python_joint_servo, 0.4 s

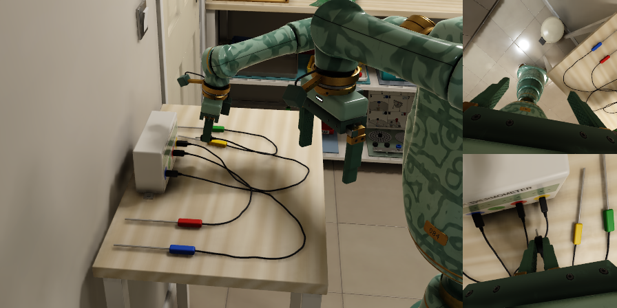R joints -28 76 24 94 98 -87 58, 350 -604 84, 14 -10 -98, -54 -84 1, 12. L joints 124 7 -96 86 -96 110 -139, 411 -21 364, 0 0 -100, 0 -100 0, 110. Torso joints 403. Base. Camera 924 642 878, -39 -75 -53, -89 46 1
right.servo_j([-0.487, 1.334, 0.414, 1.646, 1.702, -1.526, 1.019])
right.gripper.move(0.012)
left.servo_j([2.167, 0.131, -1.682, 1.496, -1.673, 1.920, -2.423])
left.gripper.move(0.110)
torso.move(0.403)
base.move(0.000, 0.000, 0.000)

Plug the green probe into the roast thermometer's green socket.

right.servo_j([-0.722, 1.816, 0.213, 1.588, 1.880, -0.985, 1.018])
right.gripper.move(0.000)
left.servo_j([2.168, 0.129, -1.682, 1.490, -1.672, 1.922, -2.427])
base.move(0.000, 0.000, -0.001)
